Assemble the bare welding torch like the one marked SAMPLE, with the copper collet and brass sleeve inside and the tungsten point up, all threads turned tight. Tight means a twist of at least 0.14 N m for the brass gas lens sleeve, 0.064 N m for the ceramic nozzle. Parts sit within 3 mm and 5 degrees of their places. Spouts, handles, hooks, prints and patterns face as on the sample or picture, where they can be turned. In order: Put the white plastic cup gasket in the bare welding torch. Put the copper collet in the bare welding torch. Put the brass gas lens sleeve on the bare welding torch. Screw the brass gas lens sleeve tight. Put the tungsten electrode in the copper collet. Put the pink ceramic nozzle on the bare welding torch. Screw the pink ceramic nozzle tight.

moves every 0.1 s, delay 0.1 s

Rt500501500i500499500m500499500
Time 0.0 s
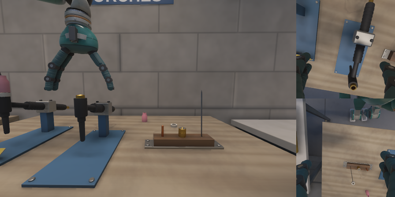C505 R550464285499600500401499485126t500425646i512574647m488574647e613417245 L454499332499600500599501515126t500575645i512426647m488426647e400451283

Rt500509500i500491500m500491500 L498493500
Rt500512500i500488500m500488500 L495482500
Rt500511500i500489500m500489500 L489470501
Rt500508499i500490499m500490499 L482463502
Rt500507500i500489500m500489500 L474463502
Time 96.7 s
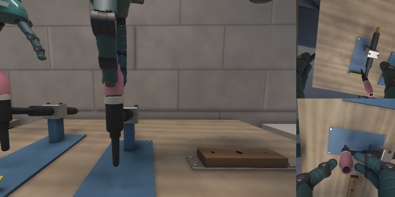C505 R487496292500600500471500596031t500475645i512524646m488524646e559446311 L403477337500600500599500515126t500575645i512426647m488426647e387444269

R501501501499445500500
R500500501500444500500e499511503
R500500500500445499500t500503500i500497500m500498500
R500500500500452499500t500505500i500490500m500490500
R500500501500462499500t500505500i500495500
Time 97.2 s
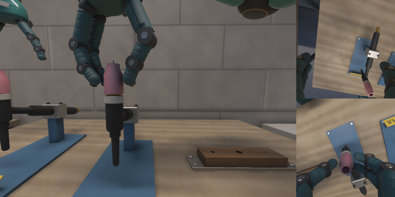C505 R487496293500600500403500525029t500476645i512522647m488523646e558453313 L403477337500600500599500515126t500575645i512426647m488426647e387443269

R500501501500478500500t500505500i500495500m500496500
Rt500501500i500499500m500499500
R500500500500499500500t500505498i500495498m500498499
Rt500510496i500491497m500493498
R500500500500502500500
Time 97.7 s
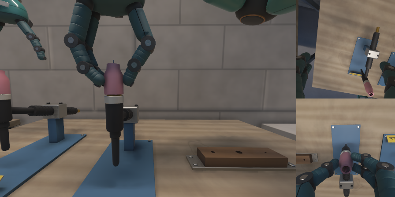C505 R488496293500600500400500497019t500481645i512517646m488517646e557455313 L403477337500600500599500515126t500575645i512426647m488426647e387443269

R500500499500513500500
R500500499500527500500e503490498
R500500499500541500500m500494498
R500500499500551501500
R499500499500555501500t500510497m500493498
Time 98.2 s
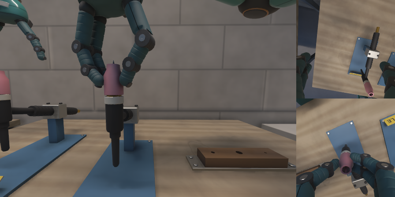C505 R488497293500600500415500553018t500481645i512516646m488516646e558451312 L403477337500600500599500515126t500575645i512426647m488426647e387443269

R499500499500556501500t500511496i500491497m500492497e502487497
R499500499500556500500t500512496i500490497m500491497
R498500499501556500500t500513495m500490496
R498500499501556501500i500489496e502485495
R498499500501557501500
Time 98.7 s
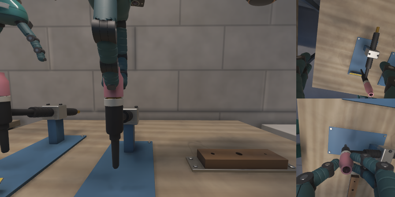C505 R487497292500600500504500600017t500482645i512516646m488516646e559444310 L403477337500600500599500515126t500575645i512426647m488426647e387444269

R498499500500557501500
R498499500500556501500
R498500500501556501500e501485494
R498499501501556501500
R498499501501556501500
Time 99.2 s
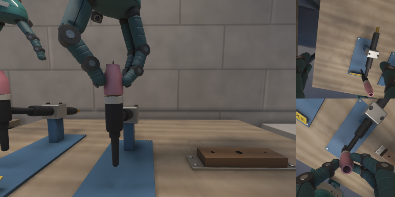C505 R487497293500600500589500545017t500482645i512516646m488516646e560437307 L403477337500600500599500515126t500575645i512426647m488426647e387443269

R498500501501556501500e500484492
R498499501501557501500
R499499501500556501500
R499499501500556501500e501485492
R499499501501557501500
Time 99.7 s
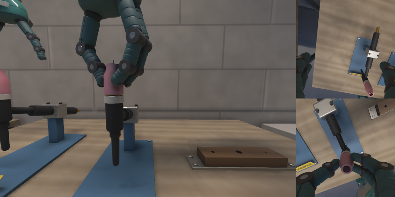C505 R487497293500600499588499453017t500482645i512517646m488516646e560431304 L403477337500600500599500515126t500575645i512426647m488426647e387443269

R499499501501556501500
R500499501501556501500e500484489
R500499501501556501500
R500499501501556501500
R500499500500556501500e497483487
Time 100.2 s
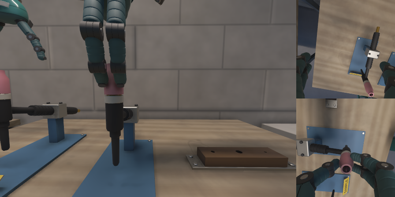C505 R487497293500600500502500400017t500482645i512516646m488516646e560422299 L403477337500600500599500515126t500575645i512426647m488426647e387443269

R500499500500555501500
R500499500500548500500e498493495
R500499500501537500500t500510497i500491497m500492498
R500500500501521500500t500504499i500497499m500497499
R499499500500506500500t500499500i500501500m500501500
